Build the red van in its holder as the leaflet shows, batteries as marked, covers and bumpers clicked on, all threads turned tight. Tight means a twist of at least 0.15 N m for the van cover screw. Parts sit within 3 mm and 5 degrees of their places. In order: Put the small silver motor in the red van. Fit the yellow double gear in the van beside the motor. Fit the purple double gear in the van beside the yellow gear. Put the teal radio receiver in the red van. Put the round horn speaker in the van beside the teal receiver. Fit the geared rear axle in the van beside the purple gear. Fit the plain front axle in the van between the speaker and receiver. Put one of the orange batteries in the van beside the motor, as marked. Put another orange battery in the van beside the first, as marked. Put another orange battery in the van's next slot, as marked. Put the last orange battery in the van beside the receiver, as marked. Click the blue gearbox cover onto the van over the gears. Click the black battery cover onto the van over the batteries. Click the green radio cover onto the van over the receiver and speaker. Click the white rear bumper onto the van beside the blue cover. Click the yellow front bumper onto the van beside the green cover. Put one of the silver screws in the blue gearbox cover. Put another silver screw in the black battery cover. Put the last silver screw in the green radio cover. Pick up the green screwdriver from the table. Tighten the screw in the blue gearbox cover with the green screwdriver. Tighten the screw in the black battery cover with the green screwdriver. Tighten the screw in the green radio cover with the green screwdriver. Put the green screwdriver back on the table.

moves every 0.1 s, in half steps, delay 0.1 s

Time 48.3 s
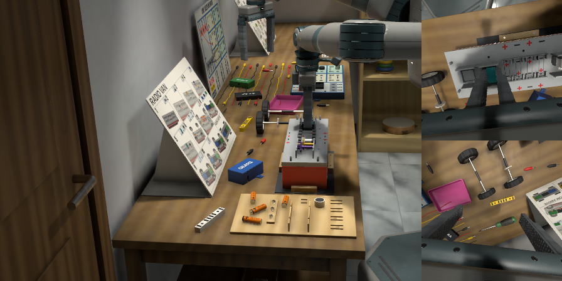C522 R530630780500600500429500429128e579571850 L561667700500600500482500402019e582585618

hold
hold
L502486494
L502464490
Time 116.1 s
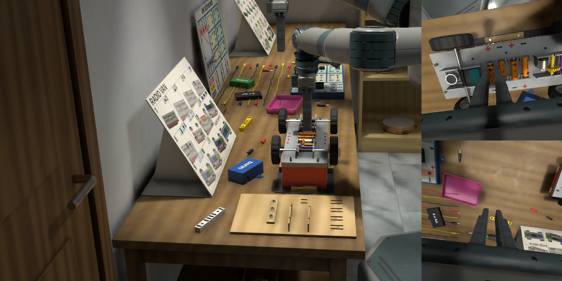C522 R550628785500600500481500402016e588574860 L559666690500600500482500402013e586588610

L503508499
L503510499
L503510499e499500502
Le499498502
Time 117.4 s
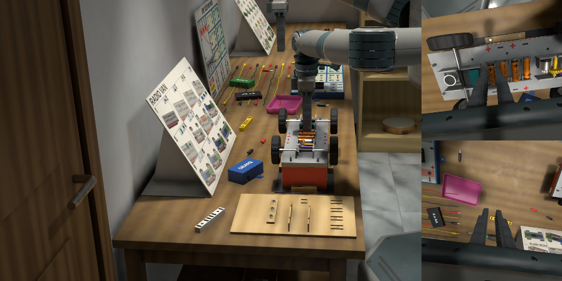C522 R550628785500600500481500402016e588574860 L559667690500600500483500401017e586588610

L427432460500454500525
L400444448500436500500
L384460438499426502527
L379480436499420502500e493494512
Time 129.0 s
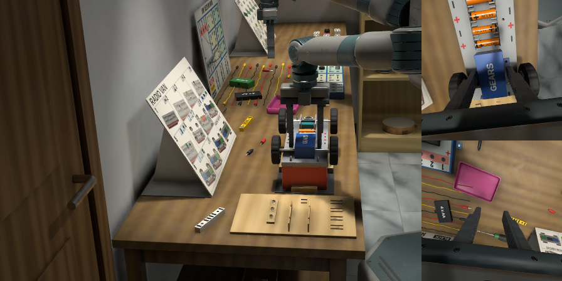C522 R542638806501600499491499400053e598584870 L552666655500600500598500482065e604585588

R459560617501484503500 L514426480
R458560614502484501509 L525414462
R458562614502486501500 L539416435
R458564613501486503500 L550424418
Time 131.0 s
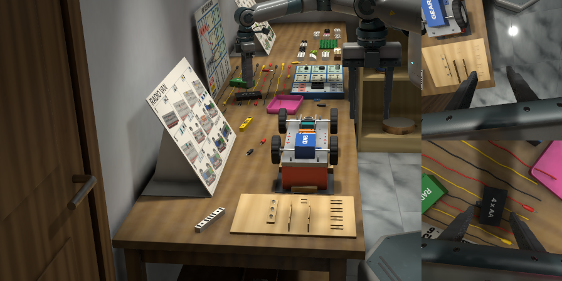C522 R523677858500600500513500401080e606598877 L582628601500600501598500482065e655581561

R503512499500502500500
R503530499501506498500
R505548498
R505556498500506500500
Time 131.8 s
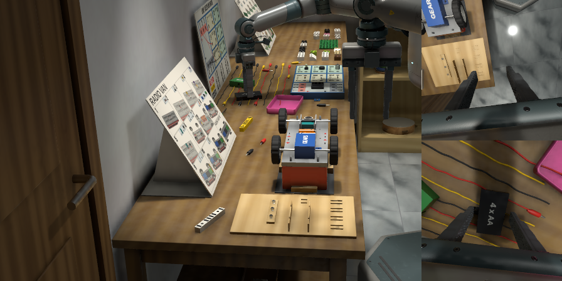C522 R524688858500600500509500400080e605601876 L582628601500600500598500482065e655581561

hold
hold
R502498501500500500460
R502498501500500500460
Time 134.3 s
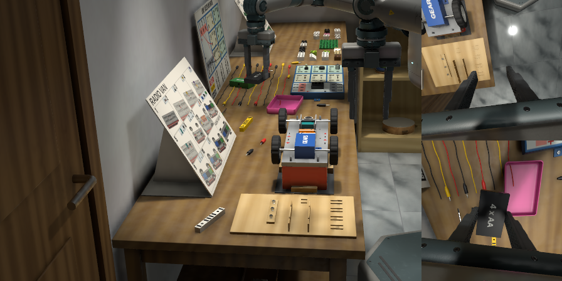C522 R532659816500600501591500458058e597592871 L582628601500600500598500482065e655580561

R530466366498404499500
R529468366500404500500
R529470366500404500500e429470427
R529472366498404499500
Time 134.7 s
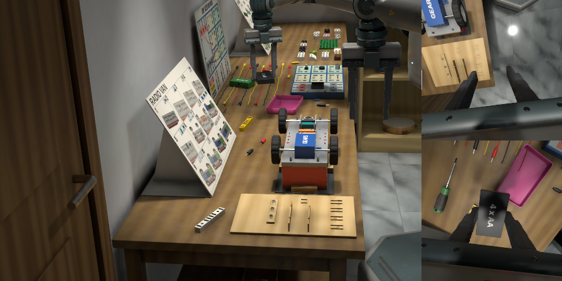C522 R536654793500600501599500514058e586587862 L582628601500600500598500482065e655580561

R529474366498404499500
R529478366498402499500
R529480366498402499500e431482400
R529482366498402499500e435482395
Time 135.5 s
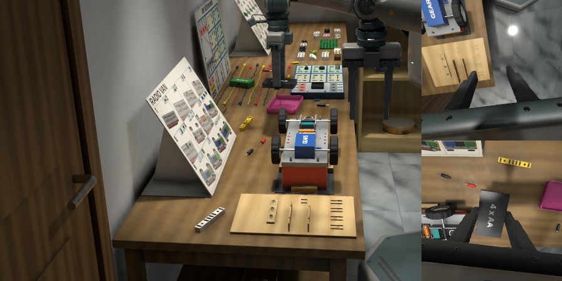C522 R545646746500600501525499597058e563579829 L582628601500600500598500482065e655580561

R529494364498402499500e458502371
R529498366498402499500e465506370
R529500366497402501500e472508368
R530506366498402499500
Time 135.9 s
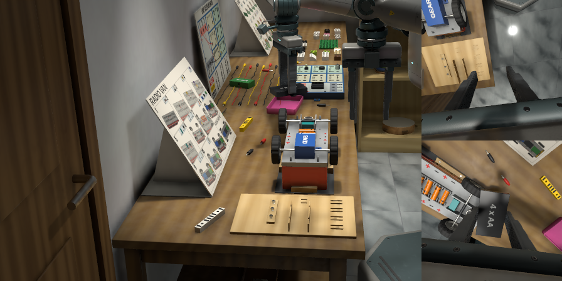C522 R549645722500600501467499594058e555579806 L582628601500600500598500482065e655580561

R530510366498402499500
R528520367498402499500
R526532373497406501500e498530373
R525554388497418501500
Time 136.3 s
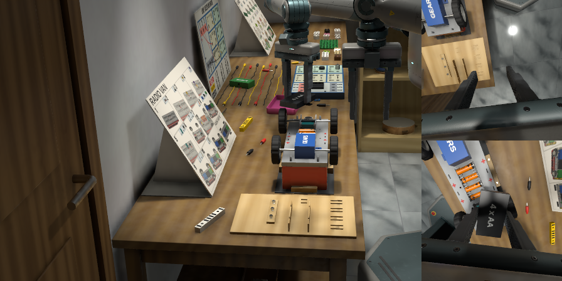C522 R554647698501600501420500560058e551582783 L582628601500600500598500482065e655580561

R521570410497434501500
R514574445497458501500
R506564477
R501540498
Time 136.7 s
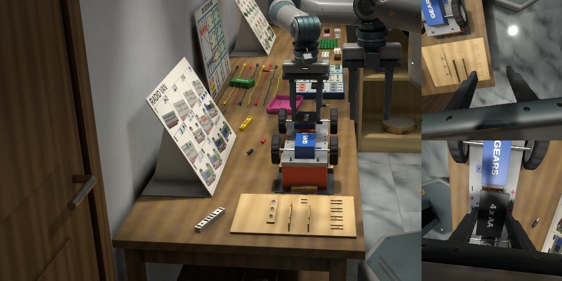C522 R557658681501600501402500521058e552589766 L582628601500600500598500482065e655580561

hold
R501504503
R502500501500500500500
hold
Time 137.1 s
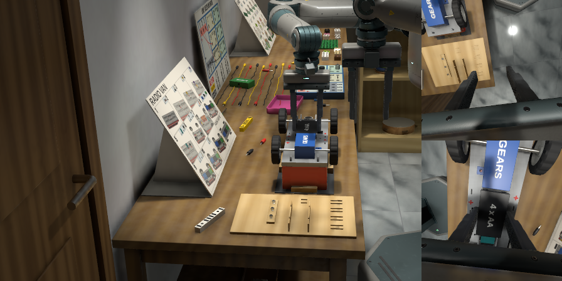C522 R557663680500600500402500519058e551593765 L582628601500600500598500482065e655580561

hold
R501500503
R502504501500498500500
R502508501
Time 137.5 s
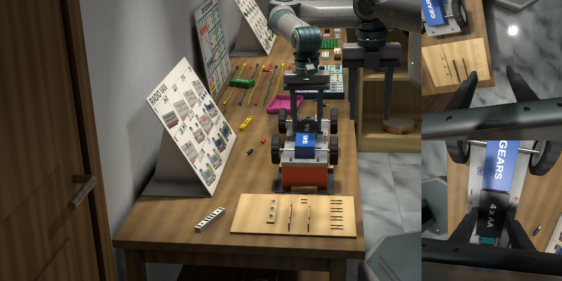C522 R557664680500600500402500519058e551593765 L582628601500600500598500482065e655580561

R502510501
R502512501
R501512503
R501512503
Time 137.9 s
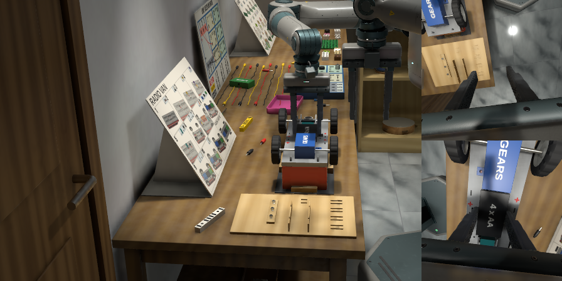C522 R557666680500600500402500518058e551594765 L582628601500600500598500482065e655580561

R501510503
R501510503
R502512501
R501516503
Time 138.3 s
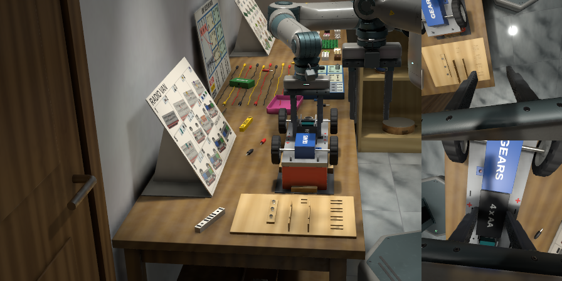C522 R557667680500600500402500518058e551595765 L582628601500600500598500482065e655580561

R501518503
R499498502
R502498501
hold
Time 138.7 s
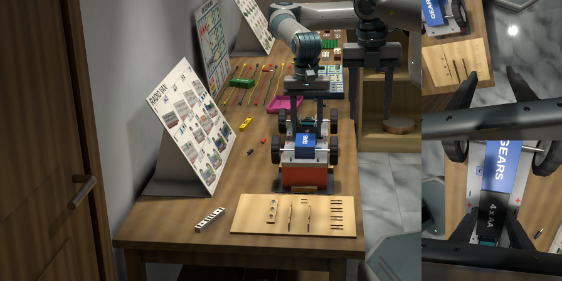C522 R557668680500600500402500518058e551596765 L582628601500600500598500482065e655580561

hold
hold
hold
R502496501
R502494501
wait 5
R501498503500500500500
hold
hold
hold
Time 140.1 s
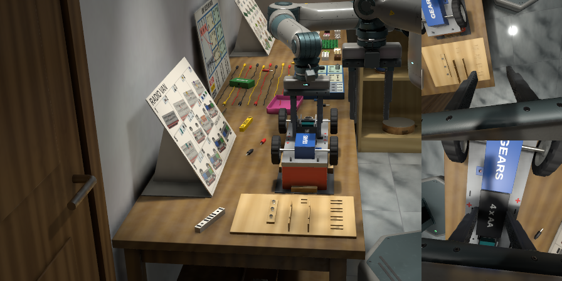C522 R557668680500600500402500518058e551596765 L582628601500600500598500482065e655580561

R501498503500500500512
hold
hold
hold
R503488503
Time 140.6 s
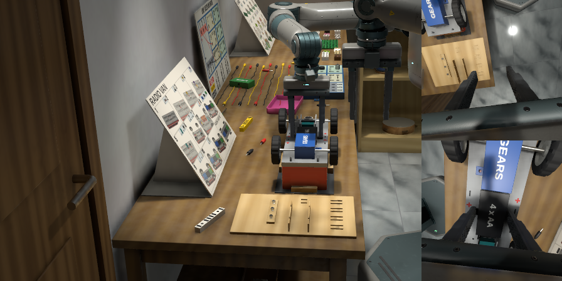C522 R557668680500600500402500518070e551596765 L582628601500600500598500482065e655580561

R503464503
R500438517500504500500
R493420547500512500500
R489420581500522500500
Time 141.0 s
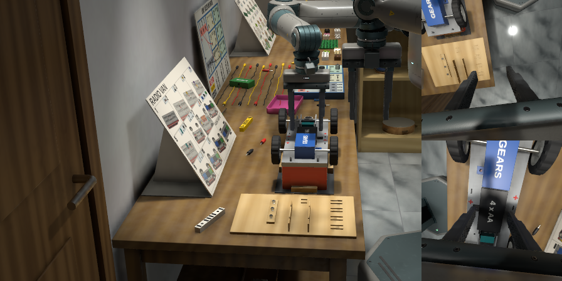C522 R557661681500600500402500519070e551593766 L582628601500600500598500482065e655580561

R482432611500528500500e496458603
R483450626501532498500e499468617
R480464633501534498500e505478625
R482476636501536498500e510488628
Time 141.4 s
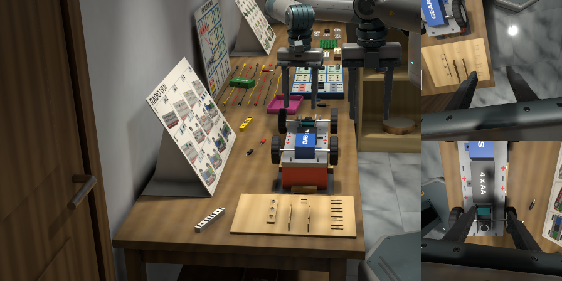C522 R554650699500600499406500535070e551586782 L582628601500600500598500482065e655580561

R478482639502536501500
R480488640503536499500
R480492640503536499500
R480494640501536498500
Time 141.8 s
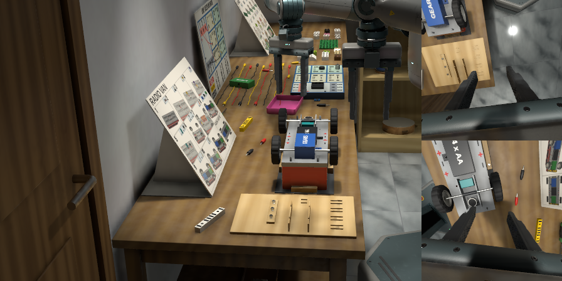C522 R551647723500600500416500554070e554584805 L582628601500600500598500482065e655580561

R478498639500536500500e544504627
R478500639500536500500
R480500640502536501500
R481502638502536501503
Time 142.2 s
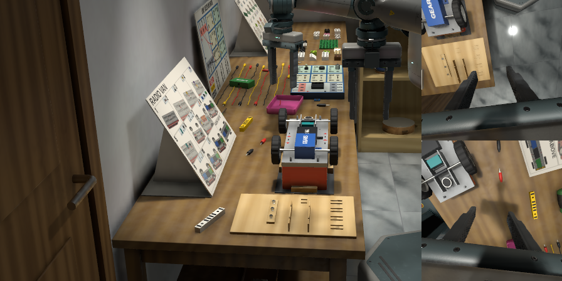C522 R547647746500600499430501571070e561585828 L582628601500600500598500482065e655580561

R479504637502536501500
R479506637500536500500e569514600
R480506640501536498500e573514595
R480508640501536498500e574514587
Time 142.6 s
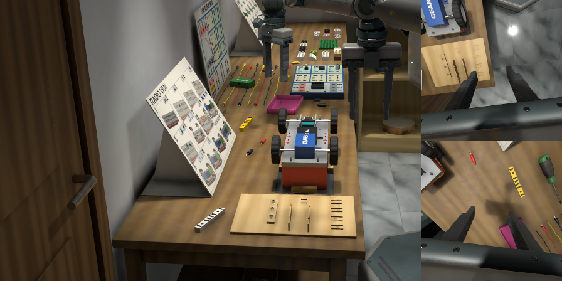C522 R543648770500600499447500585073e573588847 L582628601500600500598500482065e655580561

R481510638502536501500e574520581
R479510637502536501500e575518575
R479512637502536501500e572516565
R479512637502536501500
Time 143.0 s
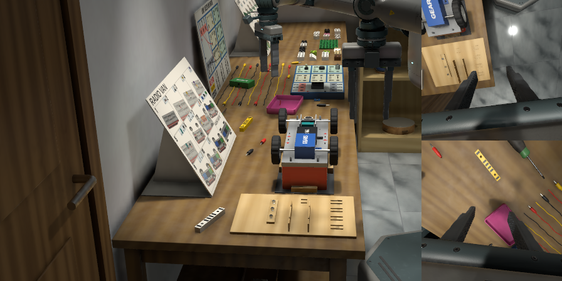C522 R540650794500600500466501594073e587591862 L582628601500600500598500482065e655580561

R480514635502536501500
R480514635500536500500
R479516637500536500500
R479516637502536501503
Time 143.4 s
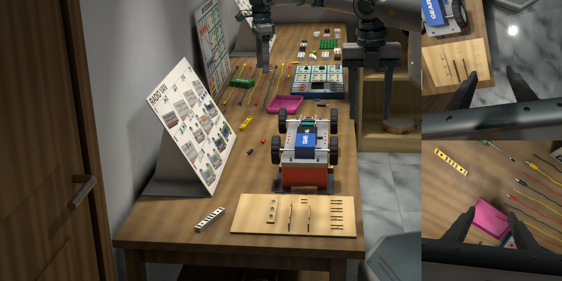C522 R536653817500600499487501599073e599594872 L582628601500600500598500482065e655580561

R480518635502534501500
R480518635502534501500
R480518635502536501500
R480520635502536501500e527502512
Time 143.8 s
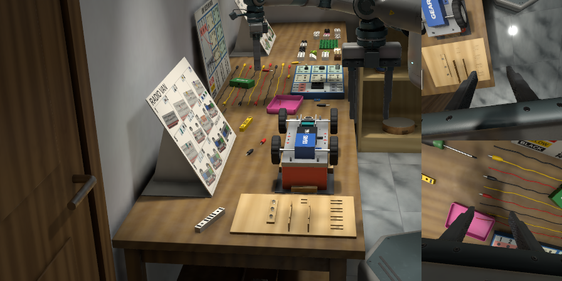C522 R533656838501600499505501600076e608597877 L582628601500600500598500482065e655580561

R480522635502536501500
R480522635501534503500
R480524633502534501500
R478526633504534501500
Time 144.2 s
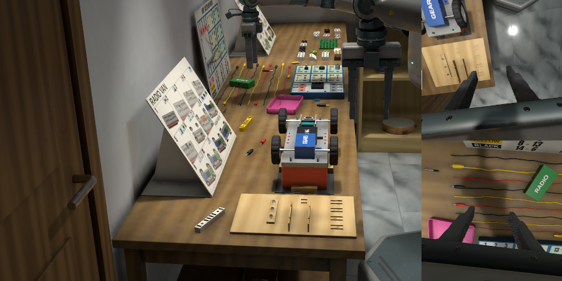C522 R529660865501600499529501596076e612598880 L582628601500600500598500482065e655580561

R479530631504536501500
R478532628504534501500
R479540625502534501500
R482546606501528503500
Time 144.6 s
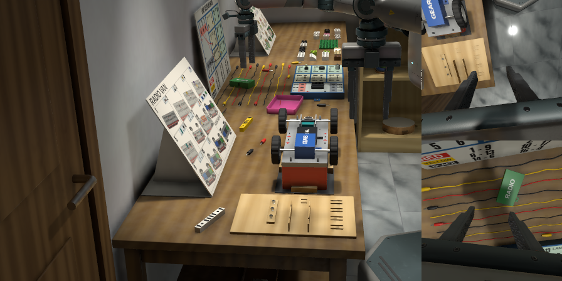C522 R525666888501600499548500588076e610599879 L582628601500600500598500482065e655580561

R489552569503518503500
R494546532504508501500e482508491
R497528508
hold
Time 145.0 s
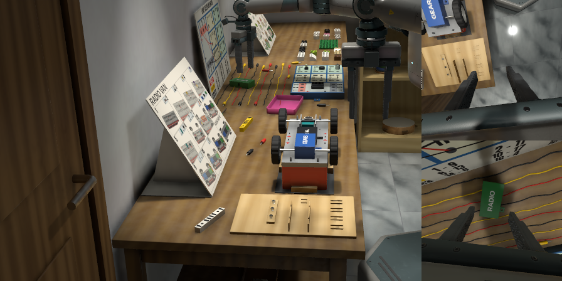C522 R524675899501600499557500582076e606601876 L582628602500600500598500482065e655580561

hold
R501498498
hold
R503504499
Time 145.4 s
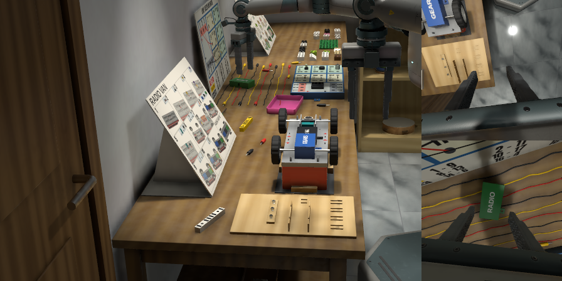C522 R523675899501600500557500582076e605601876 L582628601500600500598500482065e655580561

R502520494499500502500
R501538492
R501552492
R501556492
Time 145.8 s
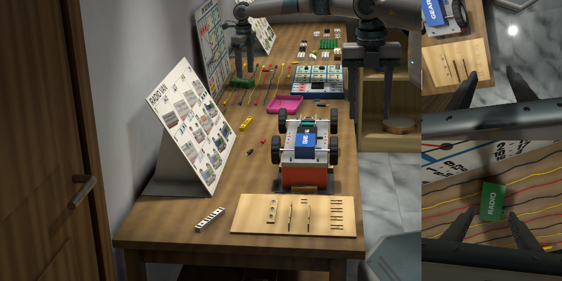C522 R523680899500600500557500582076e605602876 L582628601500600500598500482065e655580561

R501548496501502503500
R503534499
R503518499
hold
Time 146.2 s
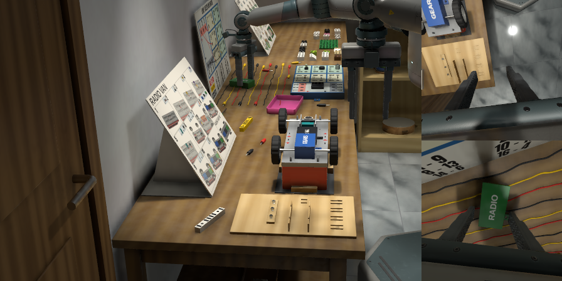C522 R523688898499600500558500581076e605605876 L582628602500600500598500482065e655580561

hold
hold
R503496499500500500460
R503496499500500500460
R503496499500500500460
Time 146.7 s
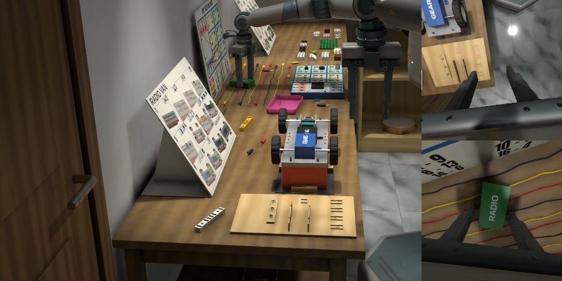C522 R523689898499600500558500581061e605606876 L582628601500600500598500482065e655580561

R503498499500500500490
R503498499500500500490
R503498499500500500490
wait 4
R502470494
R506444485
R511416459500506500500
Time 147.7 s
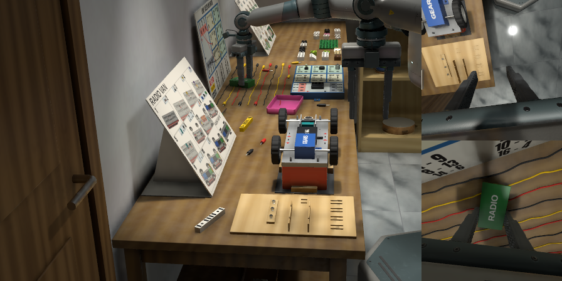C522 R523687898499600500558500581053e605605876 L582628602500600500598500482065e655580561

R519408430500510500500
R527412403500514500500
R531422388498516499500
R534434378499518497500
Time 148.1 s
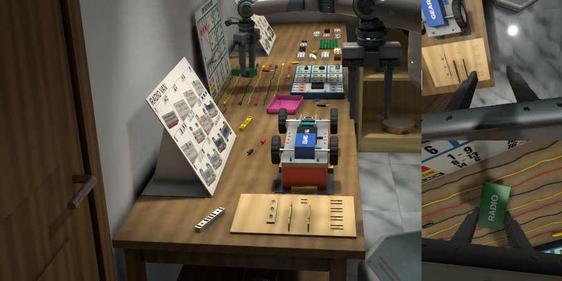C522 R526672886499600501563500578053e611601879 L582628601500600500598500482065e655580561

R534442374499518497500e513484505 Le497500501
R535450370499518497500
R534452368498518499500
R537456366496520499500
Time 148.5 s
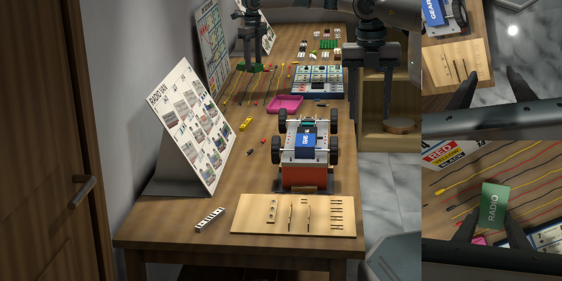C522 R531663864499600501571500571053e615599881 L582628601500600500598500482065e655580561

R537460365496520499500
R536464364499520497500
R536466364499518497500
R534468363499518497500e453484476
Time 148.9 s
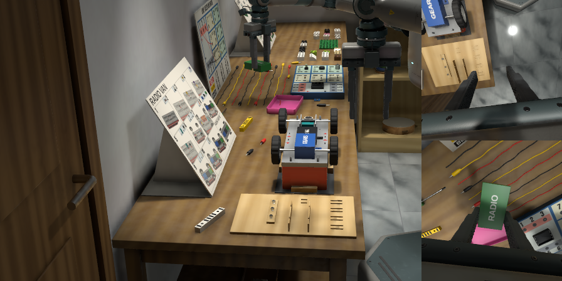C522 R537656841499600501579500562053e614598880 L582628601500600500598500482065e655580561

R536470364498520499500e450480473
R536472362498520499500e443480468
R536474362498520499500e435480461
R536474362498520499500e429478455
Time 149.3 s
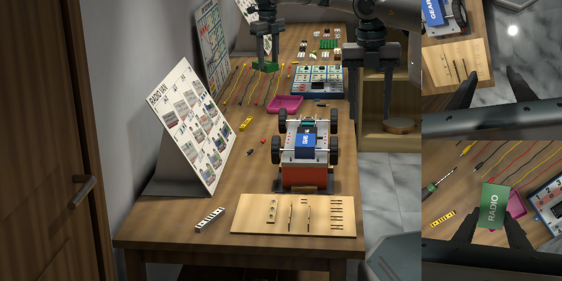C522 R542651818499600501585500552053e606595876 L582628601500600500598500482065e655580561

R536476362499520497500e422474445
R536476362499520497500e419472438
R536478362499518497500e417470431
R536478364498518499500
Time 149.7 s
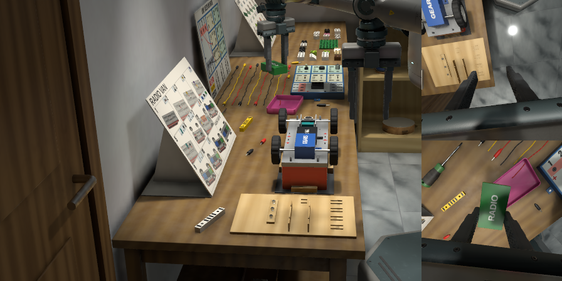C522 R548647795499600501591500542053e593591868 L582628601500600500598500482065e655580561

R536480364498520499500
R536480364498520499500
R536482364498520499500
R536482364498520499500e423466390
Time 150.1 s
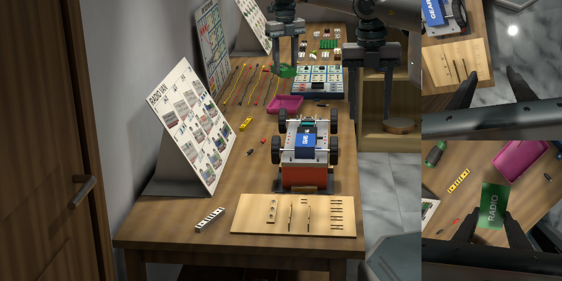C522 R553644771500600501595500531053e579585854 L582628601500600500598500482065e655580561

R537484365498520499500e429464386
R537484366498518499500e436464380
R537486365498518499500e440470373
R535488366498520499500e449470368
